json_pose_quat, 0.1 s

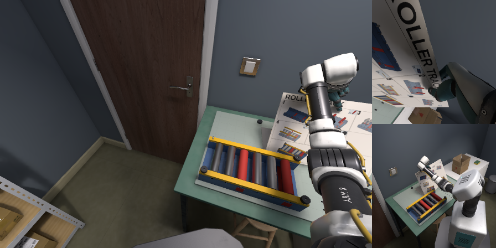R 427 -711 259, -47 -50 -73, 85 -47 -22, 0, tips 15 35 124, 26 46 124, 6 50 124, -10 43 56, -22 42 51. Base. Camera 72 -22 653, 69 -14 -71, -20 -98 0
{"arm": {"position": [0.427, -0.711, 0.259], "rotation": [0.089, 0.779, 0.508, -0.357], "gripper": 0.000, "thumb": [0.015, 0.035, 0.124], "index": [0.026, 0.046, 0.124], "middle": [0.006, 0.050, 0.124], "ring": [-0.010, 0.043, 0.056], "little": [-0.022, 0.042, 0.051]}, "base": [0.000, 0.000, 0.000]}

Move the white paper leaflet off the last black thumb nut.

{"arm": {"position": [0.436, -0.716, 0.252], "rotation": [0.089, 0.777, 0.511, -0.356], "thumb": [0.019, 0.062, 0.112], "index": [0.019, 0.033, 0.117], "middle": [0.006, 0.045, 0.122], "little": [-0.021, 0.041, 0.051]}}
